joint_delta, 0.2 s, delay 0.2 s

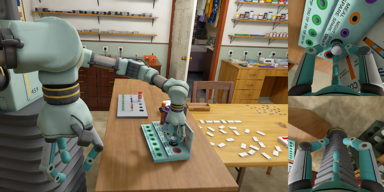R joints 135 62 -123 121 -102 103 1, 391 -323 302, 1 0 -100, -95 -32 -1, 43, tips 0 -29 147, 26 15 147, -25 15 146. L joints 76 25 -85 66 -132 100 92, 609 185 67, 1 0 -100, 14 99 0, 29, tips 0 24 146, 19 -10 146, -19 -12 146. Torso joints 477. Base. Camera 579 -617 592, -14 92 -37, 98 17 4

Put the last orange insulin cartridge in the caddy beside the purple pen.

R500500500501500500500501t500500500i500500500m500500500 L521505498513505520497508t500503500i505497500m496499500 B500500500
